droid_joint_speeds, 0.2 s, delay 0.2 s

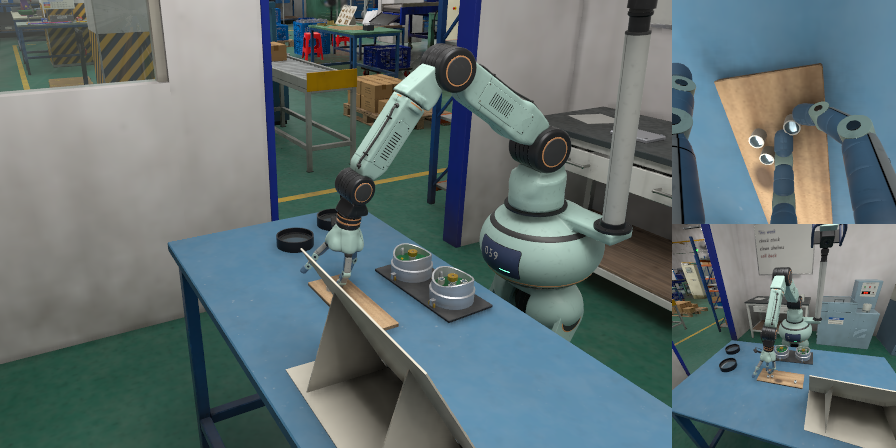R joints 6 43 96 -10 28 -135, 554 -83 28, 13 -11 -99, -74 65 -17, 66, tips 0 -89 145, 15 9 147, -15 8 147. Torso joints 312. Base. Camera 1201 1089 749, -44 -81 -39, -88 48 0

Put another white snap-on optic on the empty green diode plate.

[0.00, -0.06, 0.01, 0.02, 0.05, -0.02, 0.55, 0.000, 0.000, 0.000, 0.000, 0.000, 0.000, 0.000, 0.000, 0.000, 0.000, 0.000, 0.000, 0.00]
